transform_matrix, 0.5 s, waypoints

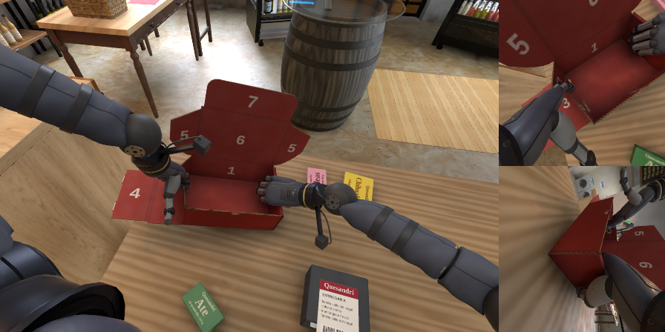R 509 102 819, 47 36 -80, -34 92 22, 5, tips 11 38 122, 21 58 124, 4 58 124, -13 59 121, -27 60 109. L 345 283 920, -45 -21 -87, -80 -32 50, 96, tips 15 36 106, 21 -130 107, 7 -130 111, -23 -135 100, -32 -125 84. Base. Head 20 50. Camera 121 24 1422, 61 22 -76, 34 -94 0
right matrix: -0.815 -0.336 0.473 0.509 -0.167 0.917 0.363 0.102 -0.556 0.217 -0.803 0.819; gripper: 0.005; thumb: 0.011 0.038 0.122; index: 0.021 0.058 0.124; middle: 0.004 0.058 0.124; ring: -0.013 0.059 0.121; little: -0.027 0.060 0.109
left matrix: 0.384 -0.804 -0.454 0.345 -0.923 -0.324 -0.207 0.283 0.020 0.498 -0.867 0.920; gripper: 0.096; thumb: 0.015 0.036 0.106; index: 0.021 -0.130 0.107; middle: 0.007 -0.130 0.111; ring: -0.023 -0.135 0.100; little: -0.032 -0.125 0.084
base: 0.000 0.000 0.000
head: 0.349 0.872

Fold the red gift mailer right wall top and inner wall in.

right matrix: -0.813 -0.337 0.474 0.506 -0.173 0.918 0.357 0.102 -0.556 0.208 -0.805 0.805; gripper: 0.000; thumb: 0.017 0.052 0.117; index: 0.021 0.051 0.122; middle: 0.004 0.055 0.123; ring: -0.012 0.058 0.121
left matrix: 0.289 -0.943 -0.165 0.353 -0.957 -0.280 -0.079 0.327 0.029 0.180 -0.983 0.923; index: 0.021 -0.129 0.106; middle: -0.008 -0.132 0.104; ring: 0.003 -0.125 0.105; little: -0.031 -0.125 0.084
